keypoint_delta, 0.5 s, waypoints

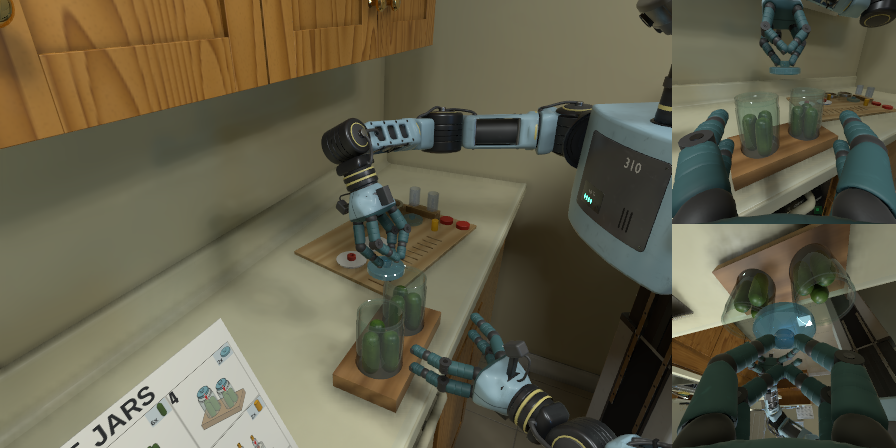R 87 398 640, 34 86 -37, 74 0 68, 16, tips 18 -15 131, 19 17 131, -19 6 128, -19 -6 128. L 168 486 508, -54 0 84, 84 0 54, 112, tips 19 66 131, 19 -66 131, -19 -66 131, -19 66 131. Base. Camera 622, -1 46 89, 100 3 0

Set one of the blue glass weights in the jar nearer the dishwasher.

R489526427503501507483502486t500508497i500487495m500495498r500505498 L500500499500500500500500501r500500500 B500500500
